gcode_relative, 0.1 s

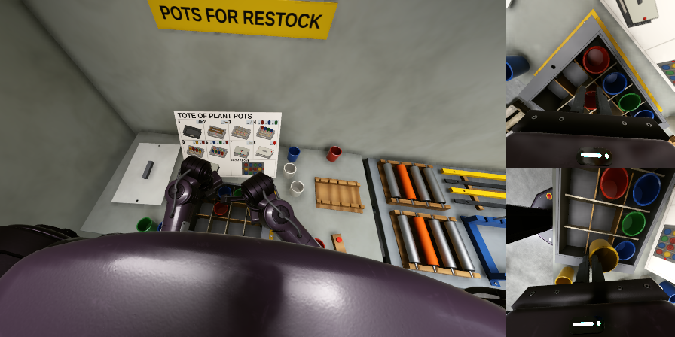R 297 22 143, 0 0 -100, 97 26 0, 5. L 347 201 110, 0 0 -100, 69 -73 0, 19. Base. Camera 120 10 752, 50 7 -86, 13 -99 0

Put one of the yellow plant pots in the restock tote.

T1 G91 G1 X0.8 Y0.4 Z-16.7 A0.0 B0.0 C0.0 S0.0
